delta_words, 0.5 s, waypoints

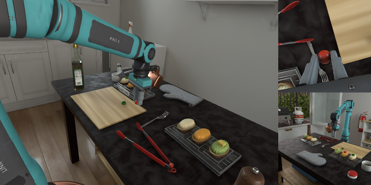R 23 358 651, -1 100 1, -56 -1 83, 26. Camera 474, 3 44 90, 100 -8 0

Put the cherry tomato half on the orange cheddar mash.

R right 195 down 1 near 94 tipright 1 close 2
